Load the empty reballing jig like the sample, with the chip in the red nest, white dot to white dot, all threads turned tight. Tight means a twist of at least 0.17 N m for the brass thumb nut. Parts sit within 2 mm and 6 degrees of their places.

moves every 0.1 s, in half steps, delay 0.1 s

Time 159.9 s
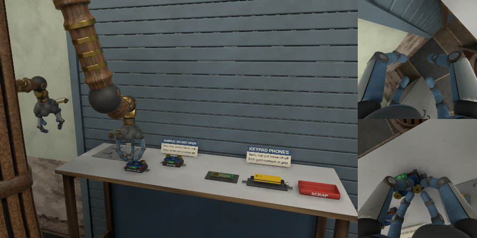C514 R439632582500600500477500597033t500474679i525499678m500526678r474500679e439537480 L315603642495589545594519473080t500550679i550500679m500451679r450500678e280528515

R500498497500398500500
R501498496500398500500
R501498498499398502500e566472516
R501498498499398502500
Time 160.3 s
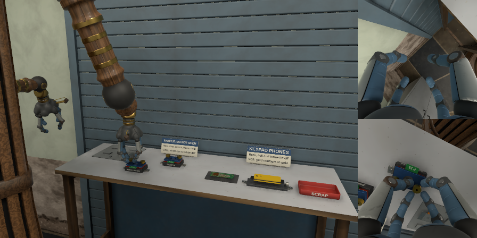C514 R439632582501600500414501551033t500474679i525500678m500526678r474500679e453533482 L315603642495589545594519473080t500550679i550500679m500451679r450500678e280528515

R501498498500398503500
R500498497500398503500
R500498497500398500500
R500498497500398500500
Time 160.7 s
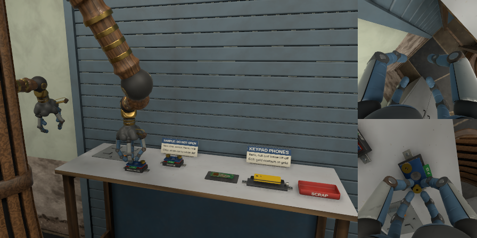C514 R439632581501600500401501485033t500474679i525500678m500526678r474500679e463527486 L316603642495589545594519473080t500550679i550500679m500451679r450500678e280528515

R500498497499398502500
R501496498500398503500
R500498500500398503500
R500498500499398502500
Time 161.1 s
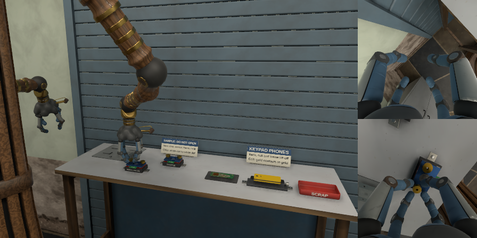C514 R439632581500600500450500413033t500474679i525500678m500526678r474500679e478515496 L315603642495589545594519473080t500550679i550500679m500451679r450500678e280528515

R500498497500398500500
R500496497502398501500
R498498499500406503500
R501498498499442502500
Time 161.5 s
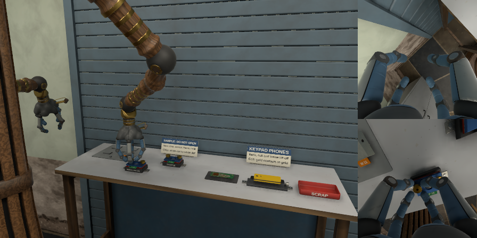C514 R439632581500600501517500401033t500474679i525499678m500526678r474500679e483507504 L315603642495589545594519473080t500550679i550500679m500451679r450500678e280528515

hold
hold
hold
Rt500502500i498500500m500498500r503500500
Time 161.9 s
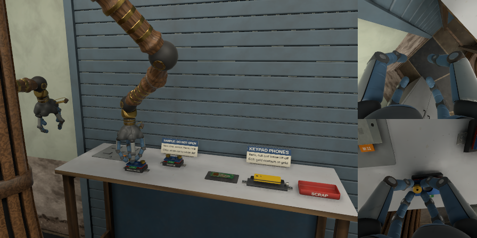C514 R439632581500600500533500405033t500474679i525500678m500526678r474500679e485504507 L315603642495589545594519473080t500550679i550500679m500451679r450500678e280528515

R500498497500502500500t500505500i496500500m500496500r505500500
R500498497500508500500r505500500
R498500499500518500500t500505500i496500500m500496500r505500500
R498500499500552500500t500505500i496500500m500495500r505500500
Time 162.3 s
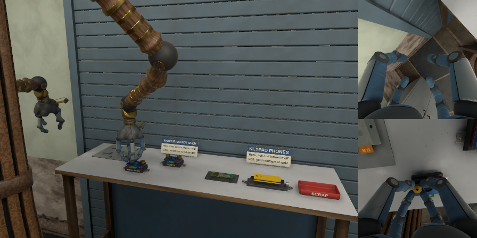C514 R439632582500600500528500404025t500478679i522500679m500523679r478500679e485504507 L315603642495589545594519473080t500550679i550500679m500451679r450500678e280528515

R500498497500586500500t500505500i496500500r506500500
R501498496501600498500t500499500i500501500m499500500r506500500
R501500496501602498500t500505497i492501496m500492496r509500495
R500500497501602498500t500511493i484501491m500484491r516500489
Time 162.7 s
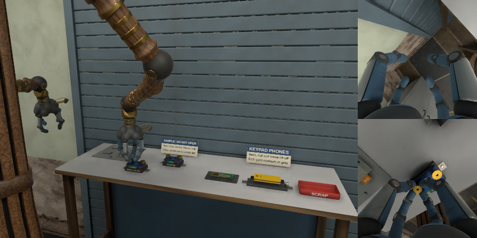C514 R439631582500600500456500410021t500480679i521499679m500521679r482500680e479514497 L315603642495589545594519473080t500550679i550500679m500451679r450500678e280528515

R500500497500602500500t500517490i477501486m500478487r522500485
R501498496500604500500t500516491i478501487m500480488
R500498497501604498500t500515492
R498498496500602497500i480501488m501481489
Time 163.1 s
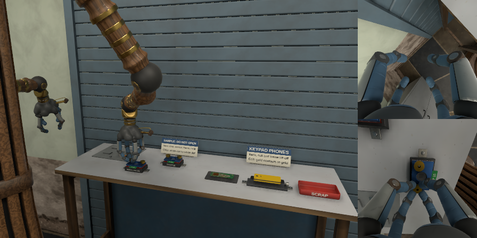C514 R439632582499600500405499469018t500482678i519500678m499519678r482500679e468524488 L316603642495589545594519473080t500550679i550500679m500451679r450500678e280528515

R498496496500602497500i480500488
R498498496501602498500
R498498496500602500500e439530480
R498496496500602500500
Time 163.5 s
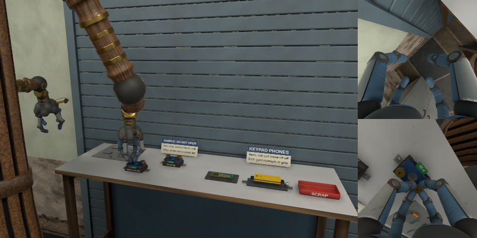C514 R439632582500600500407500537018t500482678i519500678m499519678r482500679e457531483 L315603642495589545594519473080t500550679i550500679m500451679r450500678e280528515

R498498496501602498500
R497498498500604497500
R497496498498604499500e450514499
R497496498500602500500
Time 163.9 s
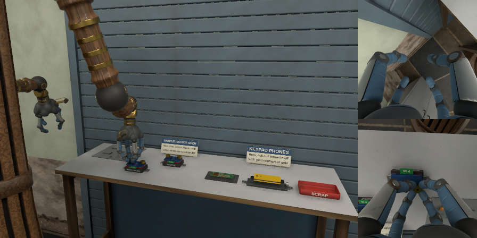C514 R439632582500600500462500592017t500482678i519500678m499519678r482500679e443536480 L315603642495589545594519473080t500550679i550500679m500451679r450500678e280528515

R497496498501602498500i480499489m502481489
R497496498501600498500
R497496498501598498500e482502501
R498496499500596500500
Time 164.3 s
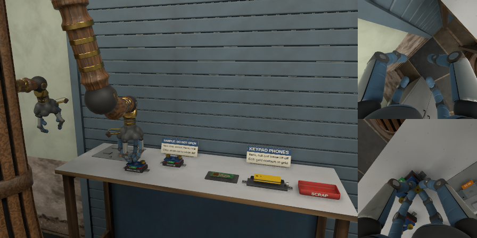C514 R439632581500600500547500588018t500482678i519500678m500519678r482500679e433539480 L315603642495589545594519473080t500550679i550500679m500451679r450500678e280528515

R498496499500596500500
R498496499501598498500
R498496499501598498500
R498496499500596500500
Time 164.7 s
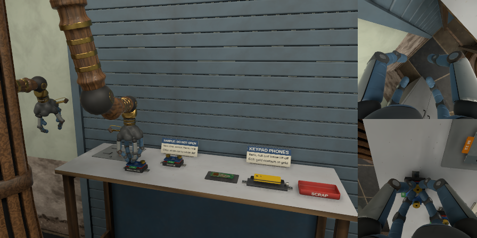C514 R439632581500600499595500532018t500482678i519499678m500519678r482500679e429539480 L315603642495589545594519473080t500550679i550500679m500451679r450500678e280528515

R498496499502594501500
R498496499501594498500
R500496500501594498500
R501496498500592500500
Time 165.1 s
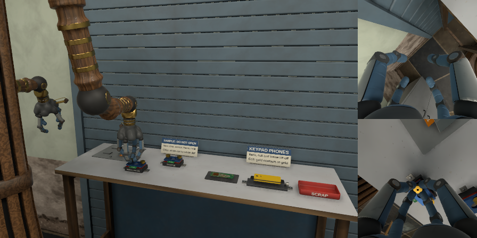C514 R439632581500600500592500461018t500482678i519499678m500519678r482500679e427539480 L315603642495589545594519473080t500550679i550500679m500451679r450500678e280528515

R501496498500592500500
R501496498500594500500
R500496497501594498500e501500498
R500496497501590498500
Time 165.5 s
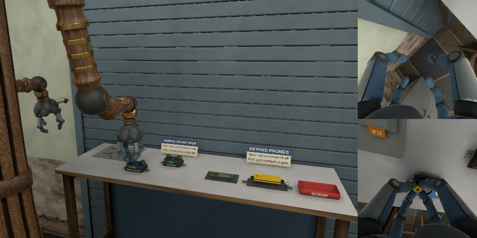C514 R439632582500600500543500410018t500482678i520499678m500519678r482500679e426539481 L315603642495589545594519473080t500550679i550500679m500451679r450500678e280528515

R501496498500558500500i479499487r521499487
hold
Rt500513493i482499490m502483491r519499489
Rt500510494i486499492m502487493r515499491
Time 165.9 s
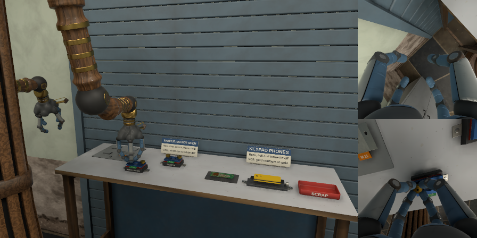C514 R439632582500600500519500402018t500482678i520499678m500519678r482500679e426539481 L315603642495589545594519473080t500550679i550500679m500451679r450500678e280528515

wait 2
Rt500506497i492499496m501493496r509499496
R501496496502498501500t500501500i499500500m500499500r501500500
R501496496502492501500t500499500i501500500m500501500r499500500
R500498497500482500500t500499500i501500500m500501500r499500500
R500498497500452500500t500499499i502500499m500502499r499500499
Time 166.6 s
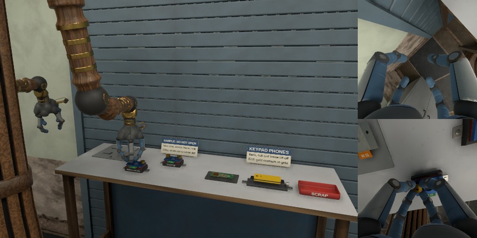C514 R439632582499600500524500403021t500480679i521499679m500521679r480500680e426539480 L315603642495589545594519473080t500550679i550500679m500451679r450500678e280528515

R500498497500420500500t500498499i503500499m500503499r498500499
R500500497500408500500t500495500i505500500m500505500r494501499
R500500497500406500500t500495500
R500498497500406500500i502501501r496500500
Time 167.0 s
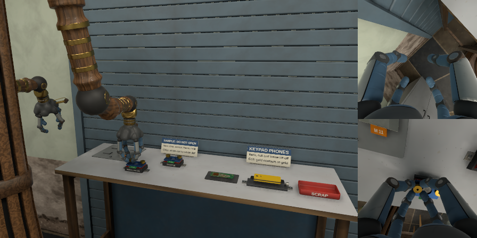C514 R439632582500600500574500433028t500476679i525499678m500524678r477500678e427539481 L315603642495589545594519473080t500550679i550500679m500451679r450500678e280528515

R500498497500408500500t500499500
R501498498500408500500
R500498497502406501500e514500498
R501498496502406501500
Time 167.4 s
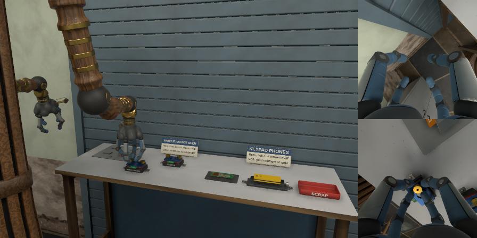C514 R439632582500600499599500490032t500474679i526500679m500526678r474500678e428539481 L315603642495589545594519473080t500550679i550500679m500451679r450500678e280528515

R502498497500404500500
R500498497500402500500
R500500497500402500500
R498500499500404500500e524496501
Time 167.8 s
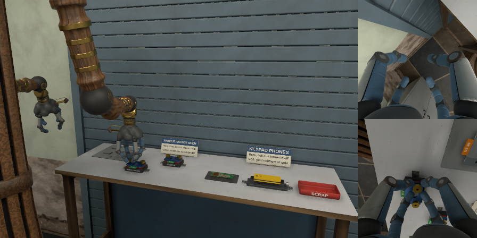C514 R439632581500600500574500567032t500474679i526500679m500526678r474500678e431539480 L315603642495589545594519473080t500550679i550500679m500451679r450500678e280528515

R501498498500404500500
R502498497500402500500
R500498497500400500500e532492502
R500498497500398500500
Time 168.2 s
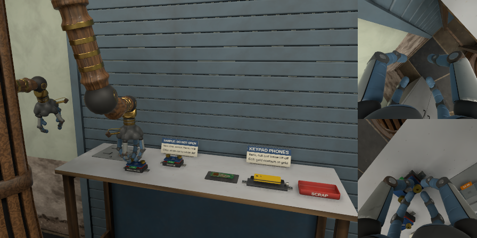C514 R439632582500600500507500600032t500474679i526500679m500526678r474500678e436538480 L315603642495589545594519473080t500550679i550500679m500451679r450500678e280528515

R502498497500398500500
R500500497499398502500e554486509
R500498497499398502500
R501498498500398500500
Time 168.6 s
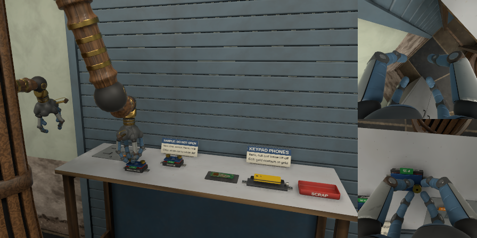C514 R439632582501600500434500575032t500474679i526500679m500526678r474500678e447535481 L315603642495589545594519473080t500550679i550500679m500451679r450500678e280528515

R500498497500398500500e568472517
R500498497499398502500
R501498498500398503500
R500498497500396503500
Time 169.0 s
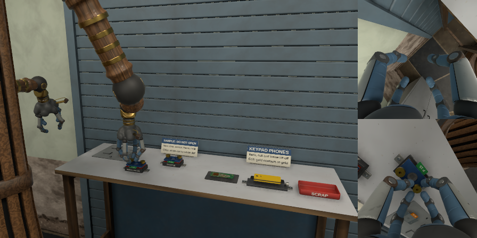C514 R439632582501600500400501506032t500474679i526500679m500526678r474500678e462528485 L315603642495589545594519473080t500550679i550500679m500451679r450500678e280528515

R500498497499398502500
R500498497500398500500
R500498500502398501500
R500496500500398503500
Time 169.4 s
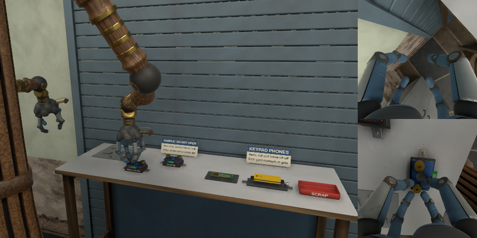C514 R439632581501600500426501432032t500474679i526500679m500526678r474500678e474519493 L315603642495589545594519473080t500550679i550500679m500451679r450500678e280528515

R500496497499398502500
R500498497499398502500
R501498498499398502500
R501498498500402500500
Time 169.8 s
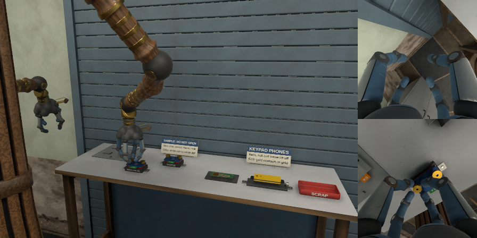C514 R439632581500600500487500401032t500474679i526500679m500526678r474500678e481511501 L316603642495589545594519473080t500550679i550500679m500451679r450500678e280528515

R500498497502438501500
R500498497500478503500
R500498497
hold
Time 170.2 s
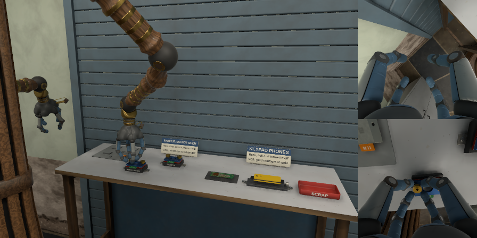C514 R439632581500600500534500406032t500474679i526500679m500526678r474500678e485504507 L315603642495589545594519473080t500550679i550500679m500451679r450500678e280528515

hold
hold
R500498497500502500500t500505500i495500500m500496500r504500500
R500498497500504500500
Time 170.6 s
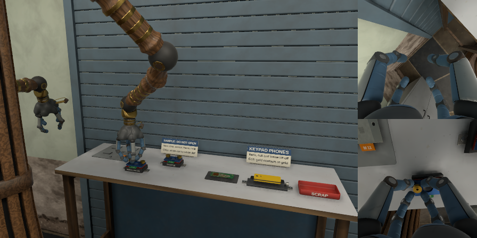C514 R439632581500600500534500406031t500475679i525500679m500526679r475500679e485504507 L315603642495589545594519473080t500550679i550500679m500451679r450500678e280528515

R500500497500508500500t500505500i494500499m500496500r504500500
R500500497500518500500t500505500i494500499m500496500r505500500
R500498497500550500500t500505500i495500500m500496500
R500498497500586500500t500499500i500500499m500495500r505500500
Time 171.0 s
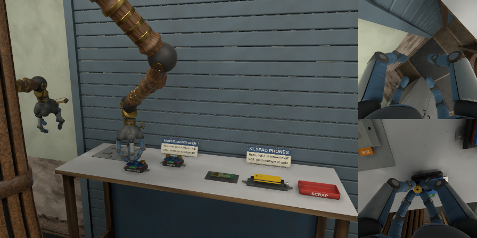C514 R439632582499600500522500402022t500480679i521500679m500521679r479500679e484505506 L315603642495589545594519473080t500550679i550500679m500451679r450500678e280528515

R500500497501602498500t500501499i498500499m500499500r501500500
R500500497501604498500t500507496i490500494m500492495r508500495
R500500497500604500500t500514493i481501490m500485490r516500490
R500500497500602500500t500517491i476501486m499479487r522500487
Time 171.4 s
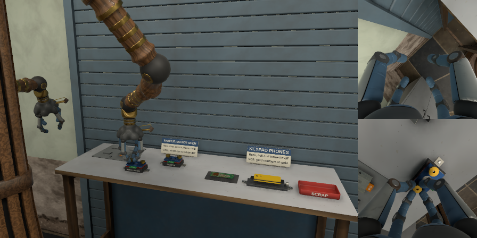C514 R439632582499600500439499421019t500481679i519499679m500519678r481500678e476518494 L315603642495589545594519473080t500550679i550500679m500451679r450500678e280528515

R500498497500602497500i477501487r520500488
R498498496500604497500m500480489
R498498496501604498500i479500488r521499488
R497496498501602498500m501480489
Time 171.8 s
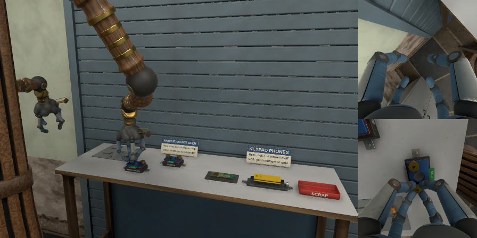C514 R439632582500600500401500488017t500482678i518500678m499519678r481500678e464527486 L315603642495589545594519473080t500550679i550500679m500451679r450500678e280528515

R497496498500602500500
R498498499500604500500
R497498498501604498500
R497496498501602498500e440522489
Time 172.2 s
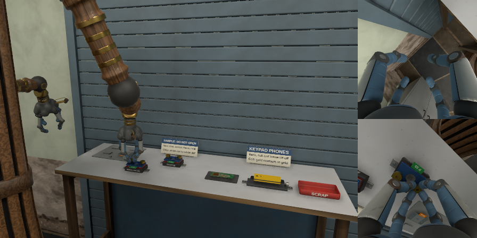C514 R439632582500600500422500563017t500482679i518500678m499519678r482500678e448535481 L315603642495589545594519473080t500550679i550500679m500451679r450500678e280528515

R498496499500602500500
R498498499500602500500
R498498499501604498500i479498488m502480488r521500487
R498496499500604497500
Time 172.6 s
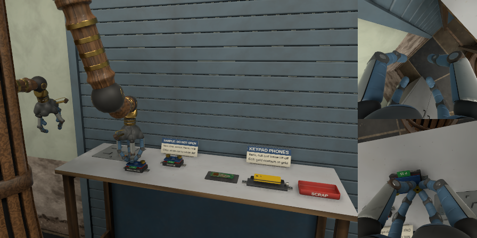C514 R439632581500600500491500600017t500482679i518500678m499519678r482500678e437538480 L315603642495589545594519473080t500550679i550500679m500451679r450500678e280528515

R498496499500600500500e478504503
R498498499500598500500
R498496499501598498500
R498496499501598498500
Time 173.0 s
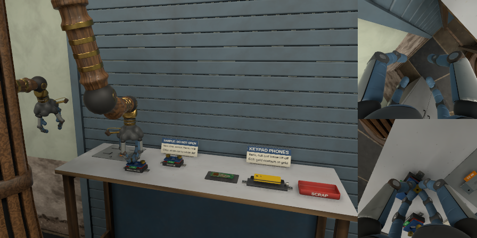C514 R439632581500600499563501578017t500482679i519499679m500519678r482500678e432539480 L316603642495589545594519473080t500550679i550500679m500451679r450500678e280528515

R498496499501596498500
R500496497500594500500
R500496497500594500500
R500496497501594498500
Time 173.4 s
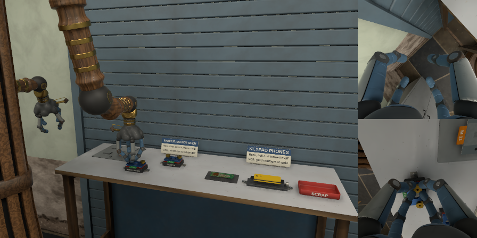C514 R439632581500600499599500515017t500482679i519499679m500519678r482500678e428539481 L315603642495589545594519473080t500550679i550500679m500451679r450500678e280528515

R500496497501594498500e498500499
R500496497500594500500
R500496497500594500500
R500496497500594500500
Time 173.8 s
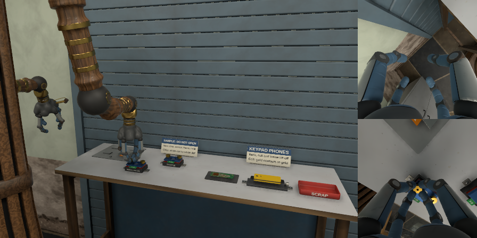C514 R439632582500600499589500454017t500482679i519499679m500519678r482500678e428539480 L315603642495589545594519473080t500550679i550500679m500451679r450500678e280528515

R500496497500594500500
R500496497501594498500
R500496497501590498500
R500496497500560500500
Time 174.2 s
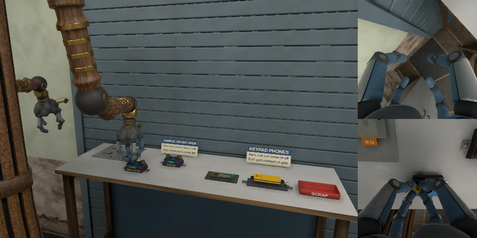C514 R439632582500600500528500404017t500482679i519499679m501519678r482500678e425540480 L315603642495589545594519473080t500550679i550500679m500451679r450500678e280528515

R500496497500524500500i478500487m500480488r520498488
hold
Rt500514493i480500489m500482490r518498490
Rt500512493i482500490m500484491r516499491
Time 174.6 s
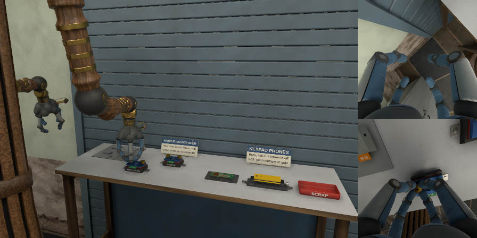C514 R439632582500600500517500401017t500482679i519499679m500519678r482500678e425540480 L315603642495589545594519473080t500550679i550500679m500451679r450500678e280528515

R500496497500498500500t500505497i492500496m500493496r507500496
R500496497500496500500t500500499i501500500m501500500r500501500
R500496497500492500500t500499500m500501500r499500500
R500498497500486500500t500499500i501500500m500502500r499500500
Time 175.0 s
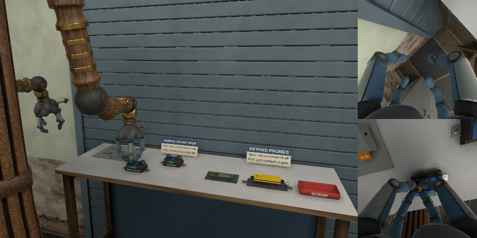C514 R439632582500600500521500402021t500480679i521500679m500520679r480500679e425539480 L315603642495589545594519473080t500550679i550500679m500451679r450500678e280528515

R500498497500458500500t500498499i501500499m500502499r498500499
R500498497500426500500t500495499i504500499m500504499r496500499
R502498497502410501500t500495500i505500499m500505500r495500500
R501498498502406501500i505500500m500503501e514498501
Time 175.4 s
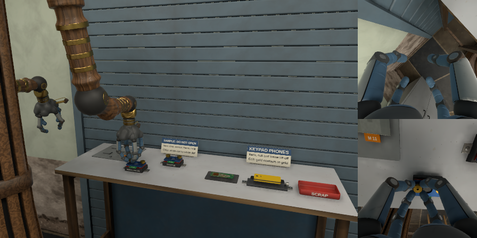C514 R439632582500600500564500423029t500476678i524500678m500524678r477500678e426540480 L315603642495589545594519473080t500550679i550500679m500451679r450500678e280528515

R500500497500406500500i502500500
R501500496500408500500
R500498497500406500500i499500500
R500498497500406500500
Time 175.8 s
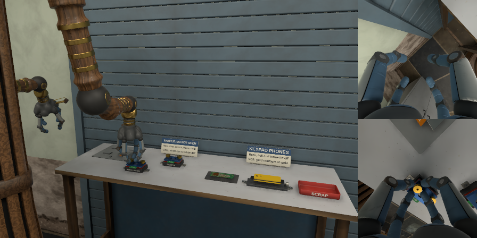C514 R439632582500600500599500485031t500474679i526500679m500525679r475500678e428539480 L315603642495589545594519473080t500550679i550500679m500451679r450500678e280528515

R500498497500406500500
R501498498500406500500r499500501
R501498498500404500500e522498504
R501500498500402500500
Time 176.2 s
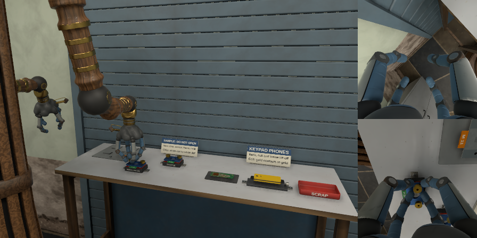C514 R439632582500600500588500547031t500474679i526500679m500525679r474500679e429539480 L315603642495589545594519473080t500550679i550500679m500451679r450500678e280528515

R500500497500402500500
R498498496500402500500
R500498497500402500500e526496503
R501498498500400500500
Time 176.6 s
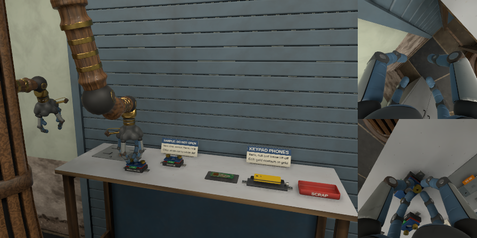C514 R439632582500600500522500598031t500474679i526500679m500525679r474500679e434538480 L315603642495589545594519473080t500550679i550500679m500451679r450500678e280528515

R502498497500398500500
R500498497499398502500e542490505
R500498497500398500500
R502498497500398500500e557482509
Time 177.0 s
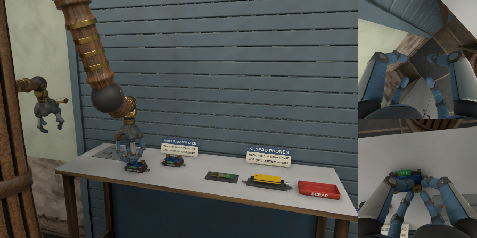C514 R439632582500600500446500584031t500474679i526500679m500525679r474500679e442537480 L315603642495589545594519473080t500550679i550500679m500451679r450500678e280528515

R500498497500398500500
R500498497500396500500
R500498497499396502500
R501498498499398502500
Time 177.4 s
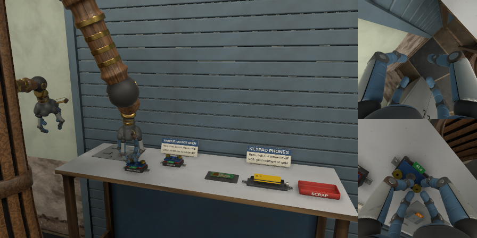C514 R439632581501600500404501529031t500474679i526500679m500525679r474500679e452533482 L315603642495589545594519473080t500550679i550500679m500451679r450500678e280528515

R501498498499398502500e571462530
R501498498500398503500
R501498498500398503500
R500498497500398500500
